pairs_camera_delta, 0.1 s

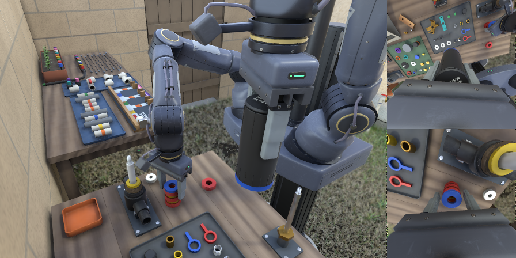R -61 171 684, 0 86 52, -81 -30 49, 58. L 95 9 341, 0 85 52, -13 -52 85, 57. Base. Camera 556, 0 -85 -52

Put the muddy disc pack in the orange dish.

R: position x=-6 y=-34 z=-20 rotation rx=-1.8 ry=-0.6 rz=+1.4 grip=+4 | L: position x=+0 y=+0 z=+0 grip=-10 | base forward=+0 left=+0 turn_left=+0.0
